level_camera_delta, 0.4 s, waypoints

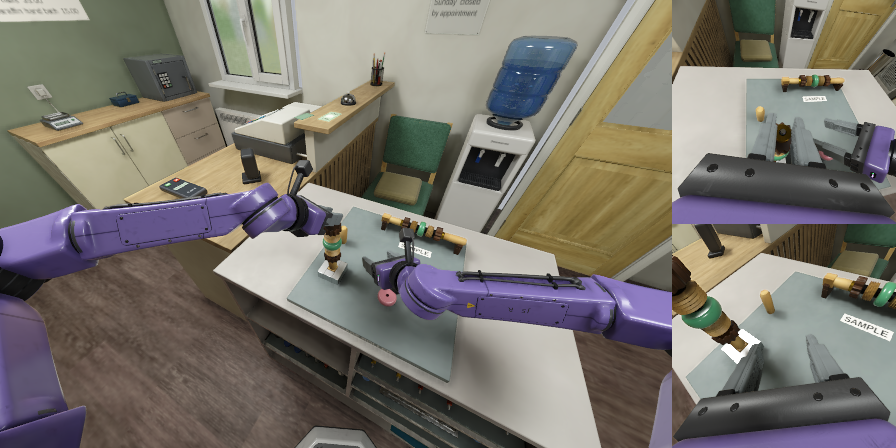R 112 480 377, -24 57 78, 96 0 29, 61. L -9 358 413, 55 58 61, 74 0 -67, 23. Base. Camera 607, 0 68 73, 100 0 0

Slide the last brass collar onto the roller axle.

R500500500500500500500 L500510500500500500477 B500500500
